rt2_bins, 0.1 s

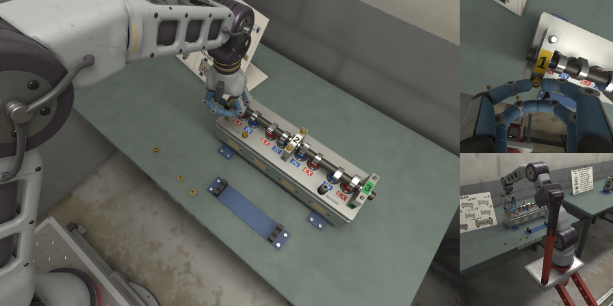R 851 22 1058, -10 -4 -99, 35 -94 0, 10, tips 18 -13 131, 18 13 131, -18 5 129, -18 -5 129. Base. Camera 558 -249 1639, 32 28 -91, 65 -76 -1

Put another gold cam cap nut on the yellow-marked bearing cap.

0 127 131 128 128 128 86 255 128 128 128 128 128 128 128 128 128 128 128 128 128 128 128
